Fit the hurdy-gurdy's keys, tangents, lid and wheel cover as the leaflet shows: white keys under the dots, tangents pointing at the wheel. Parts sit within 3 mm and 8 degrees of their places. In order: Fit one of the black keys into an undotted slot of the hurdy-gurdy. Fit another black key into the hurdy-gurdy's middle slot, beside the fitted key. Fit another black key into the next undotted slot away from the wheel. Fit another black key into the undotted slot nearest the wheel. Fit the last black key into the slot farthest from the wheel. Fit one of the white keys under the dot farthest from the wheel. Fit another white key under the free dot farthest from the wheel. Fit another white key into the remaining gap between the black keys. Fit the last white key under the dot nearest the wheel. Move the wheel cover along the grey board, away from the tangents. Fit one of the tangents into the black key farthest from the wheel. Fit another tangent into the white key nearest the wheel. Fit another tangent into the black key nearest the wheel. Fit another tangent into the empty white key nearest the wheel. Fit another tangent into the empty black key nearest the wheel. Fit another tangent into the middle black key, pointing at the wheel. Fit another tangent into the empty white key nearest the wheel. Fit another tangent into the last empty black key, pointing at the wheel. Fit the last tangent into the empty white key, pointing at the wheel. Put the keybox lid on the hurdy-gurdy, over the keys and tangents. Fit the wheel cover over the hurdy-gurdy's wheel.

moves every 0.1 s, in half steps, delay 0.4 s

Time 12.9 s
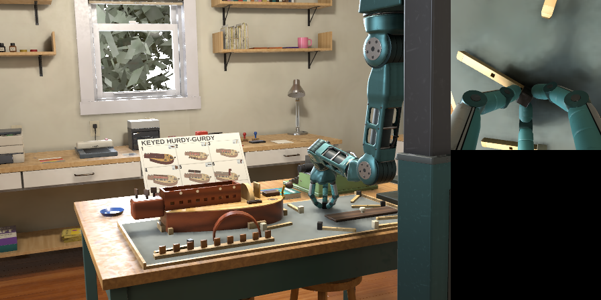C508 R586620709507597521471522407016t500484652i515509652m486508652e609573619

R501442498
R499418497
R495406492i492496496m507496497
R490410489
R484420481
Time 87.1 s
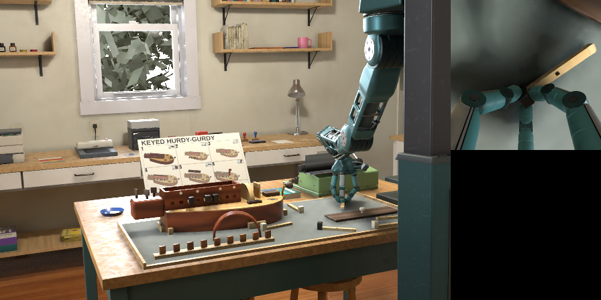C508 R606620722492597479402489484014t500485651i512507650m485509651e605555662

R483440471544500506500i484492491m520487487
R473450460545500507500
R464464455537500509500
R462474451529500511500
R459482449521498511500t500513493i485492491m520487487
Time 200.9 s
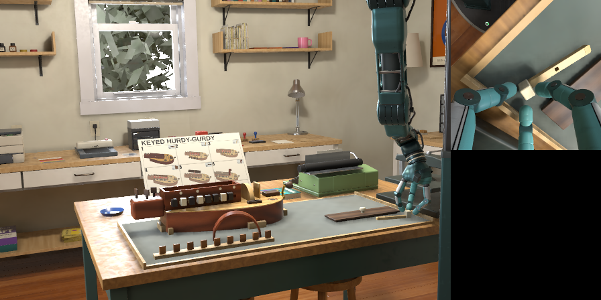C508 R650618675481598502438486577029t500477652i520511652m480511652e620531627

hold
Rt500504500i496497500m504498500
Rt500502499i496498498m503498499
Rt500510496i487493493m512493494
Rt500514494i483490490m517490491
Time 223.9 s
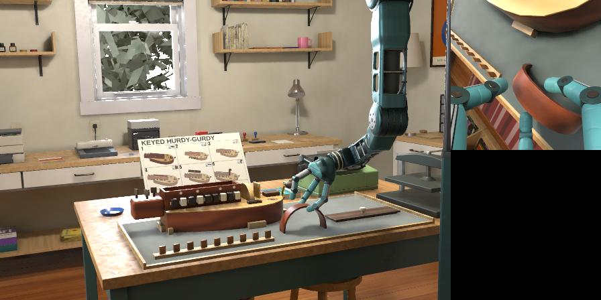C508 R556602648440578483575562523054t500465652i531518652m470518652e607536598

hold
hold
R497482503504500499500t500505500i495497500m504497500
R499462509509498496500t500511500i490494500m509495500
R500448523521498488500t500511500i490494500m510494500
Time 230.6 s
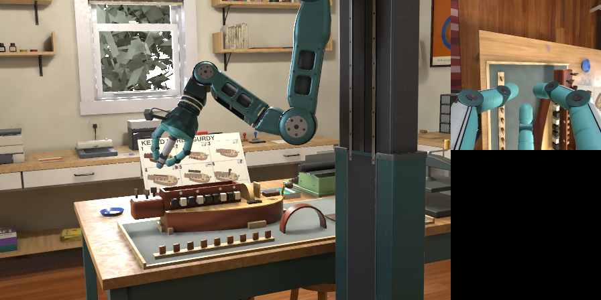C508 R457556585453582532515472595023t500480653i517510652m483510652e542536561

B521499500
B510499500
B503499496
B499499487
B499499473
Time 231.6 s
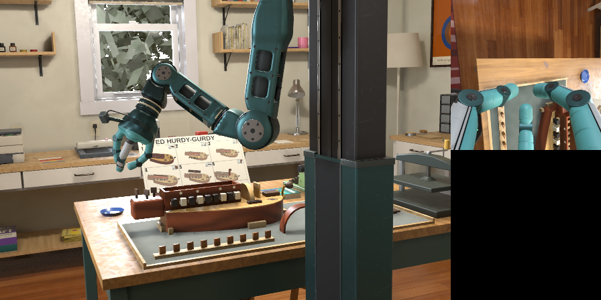C508 R433556579455582535521472593023t500480653i517510652m483510652e516536551

B500499425
B500499427
B500499431
B500499438
B500498447
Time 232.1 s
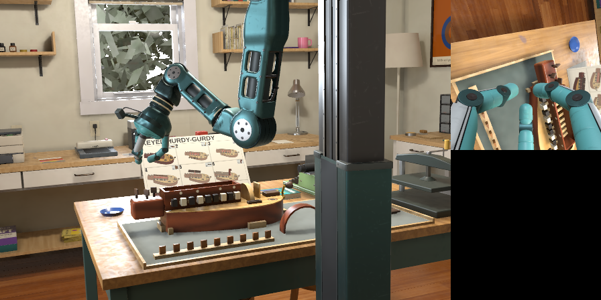C508 R442556610466583544545473585023t500480653i517510652m483510652e515536560

B499498458
R515492475 B499498471
B500498485
R490506495
hold
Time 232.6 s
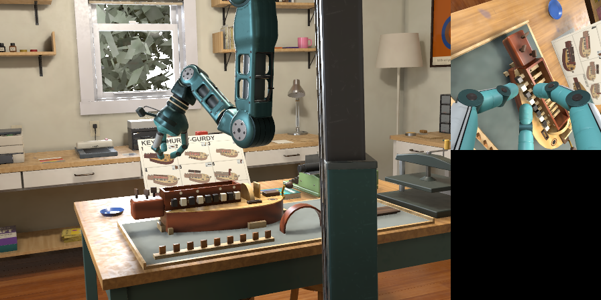C508 R456557633478583551563473573023t500480653i517510652m483510652e521536562

R495508507500500500500
hold
hold
hold
hold
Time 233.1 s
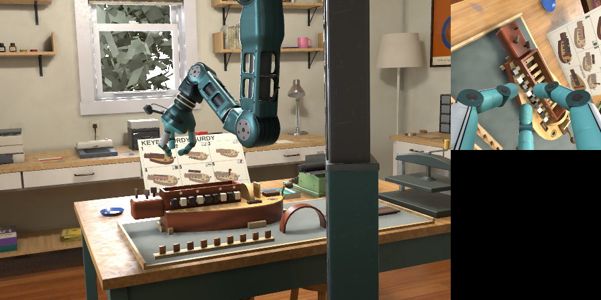C508 R460556633480583553566472570023t500480653i517510652m483510652e521536563

hold
hold
R509494489 B500500500
R506500497
R500518502e465510552
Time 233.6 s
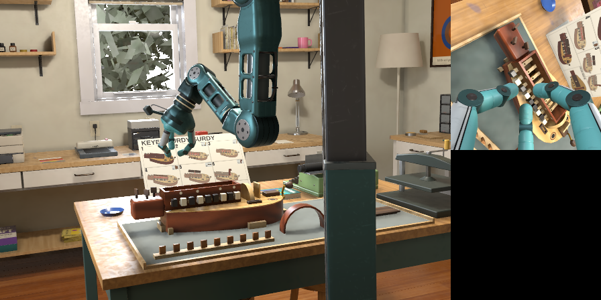C508 R459556635480583552566472570023t500480653i517510652m483510652e522536562

R498538500e465528550
R498550496e468538547
R499556494e470538543
R503552492e470536545
R505544491e466536547
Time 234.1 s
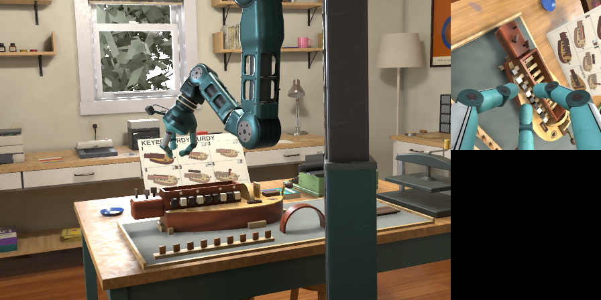C508 R460557634479583553566472570023t500480653i517510652m483510652e522537562

R503542494e466536547
R500546496e466536547
R500546498e466536547
R500544496e466536547
R501538494e467536549
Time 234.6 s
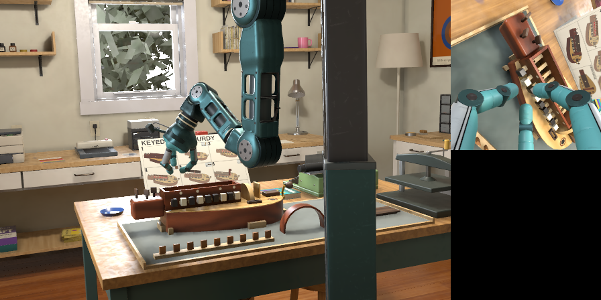C508 R460570633479582553566472570023t500480653i517510652m483510652e522549562

R501528494e463534552
Re465518552
hold
hold
hold
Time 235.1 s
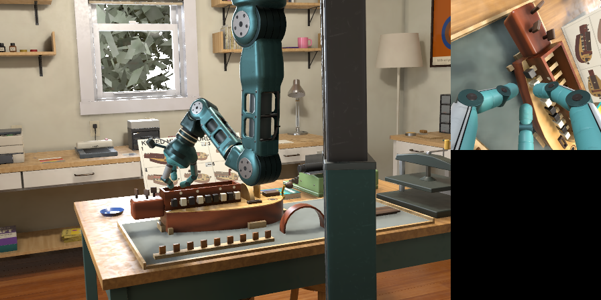C508 R460580634479583552566472570023t500480653i517510652m483510652e522560562

hold
E498500
E482500
E454500
E419500
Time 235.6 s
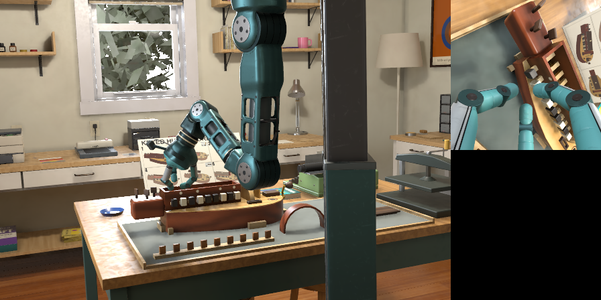C508 R460581634479583552566472570023t500480653i517510652m483510652e521563563

E389500
E372500
E370500
R501504495 E384500
E413500
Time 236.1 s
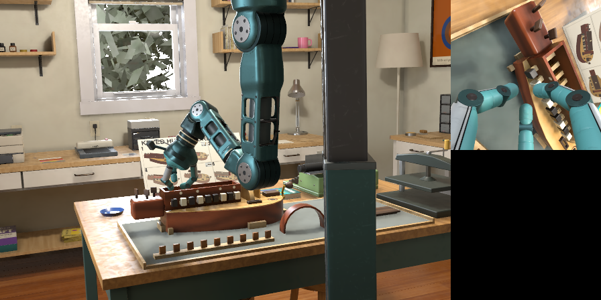C508 R460581634479583552566472570023t500480653i517510652m483510652e521563563

hold
hold
hold
hold
hold
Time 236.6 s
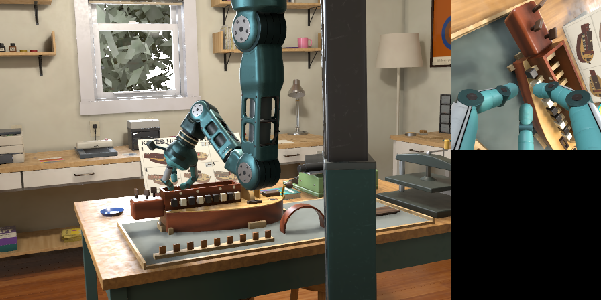C508 R460581634479583552566472570023t500480653i517510652m483510652e521563563

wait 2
R504524501
R508546506
R509566508500502500500
R507576507
R503568502500502500500
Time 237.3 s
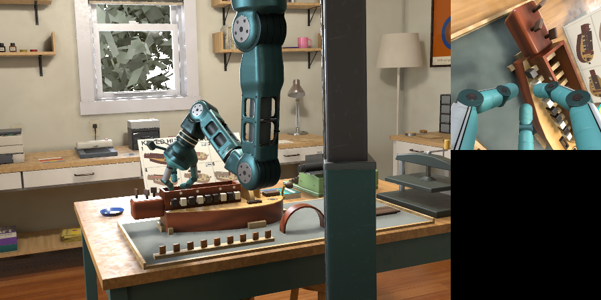C508 R460581634479583552566472570023t500480653i517510652m483510652e521563563

R499548494
R498526492
hold
hold
hold
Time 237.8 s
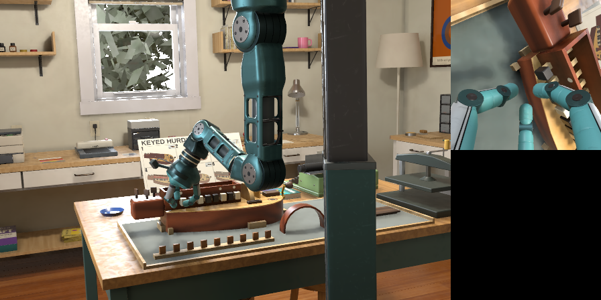C508 R461596636480583552567472569023t500480653i517510652m483510652e524563559

R496502509
R492502522
R494502520
R495502514
R498502511
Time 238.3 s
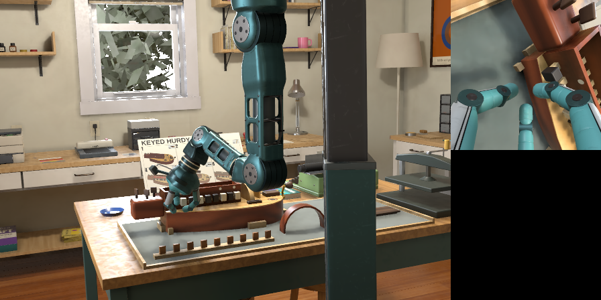C508 R461600636480583552567472569023t500480653i517510652m483510652e525563558

R497502508500500500500
R499502502
R501502498
hold
hold
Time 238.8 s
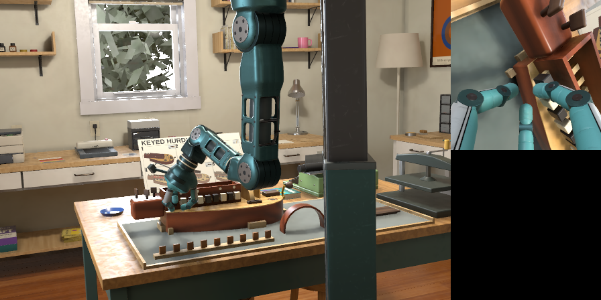C508 R459600642480583552567472569023t500480653i517510652m483510652e522563563

R507492490t500497500i503502500m498501500
R513484485t500493500i506504500m494504500
R529486483495508504500
R546496483487516508500
R567504481476530513500
R579510477467542516500
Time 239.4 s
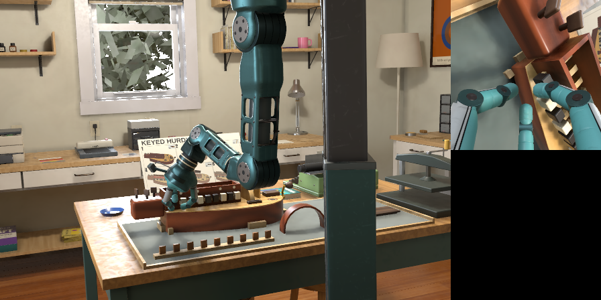C508 R459599642480583552567472569025t500479653i518510653m482510652e521563563

R585514476461552517500
R585514476459560518500
R582516476459562513500
R580516480458564508500
R580516480458566505500
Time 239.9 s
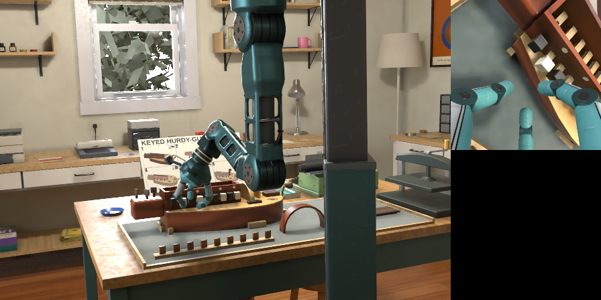C508 R473597637482589542582490557037t500473653i523513653m476514652e525563557

R580514480460566502500
R584516477461566497500
R586516477461564493500
R586516477466560489500
R586518477472552488500
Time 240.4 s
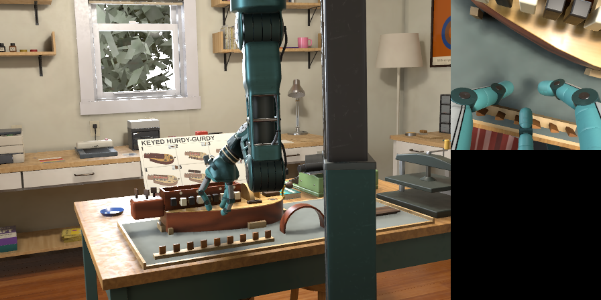C508 R494601631487598513599513501038t500473653i523513653m476514652e525563552

R575518479480536491500
R563518483487522491500
R549522485
R535524488
R521518490500500500500
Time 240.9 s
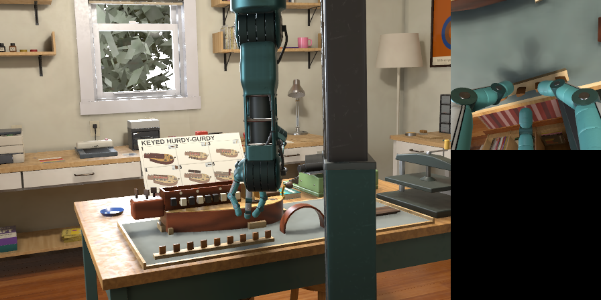C508 R513604626492599488586501449038t500473653i523513653m476514652e523563553

R511508495
hold
hold
hold
hold
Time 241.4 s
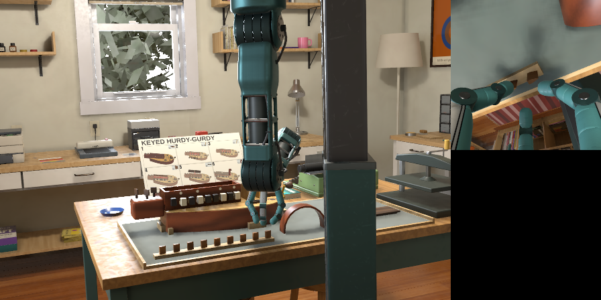C508 R525608622494598481577493437038t500473653i523513653m476514652e523563554

R508502496
R512502496
R515502496
hold
hold
R508502496
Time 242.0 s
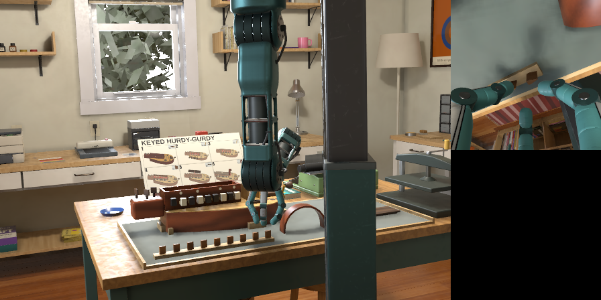C508 R525609622494598481577493437038t500473653i523513653m476514652e523563554

hold
R506504495
R503516495
R502530497498500499500
R503532495
R505528496
R506522495
